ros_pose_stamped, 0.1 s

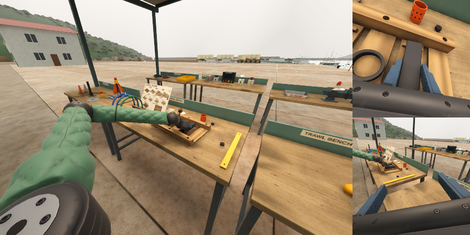R 581 -456 354, 57 82 -7, 80 -53 26, 110. L 846 469 50, 79 -15 -59, -10 -99 12, 40. Base. Head 37 26. Camera 133 55 540, 71 54 -45, 60 -80 0
right_pose: {position: {x: 0.5814, y: -0.4557, z: 0.3539}, orientation: {x: -0.598, y: -0.422, z: -0.640, w: 0.234}}
right_gripper: {position: 0.1100}
left_pose: {position: {x: 0.8460, y: 0.4695, z: 0.0503}, orientation: {x: 0.891, y: -0.019, z: 0.447, w: 0.074}}
left_gripper: {position: 0.0399}
base: {forward: 0.0000, left: 0.0000, turn_left: 0.000}
head: {pan: 0.641, tilt: 0.462}

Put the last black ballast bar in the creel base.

right_pose: {position: {x: 0.5809, y: -0.4560, z: 0.3540}, orientation: {x: -0.598, y: -0.422, z: -0.640, w: 0.234}}
left_pose: {position: {x: 0.8454, y: 0.4672, z: 0.0467}, orientation: {x: 0.885, y: -0.035, z: 0.462, w: 0.043}}
left_gripper: {position: 0.0000}
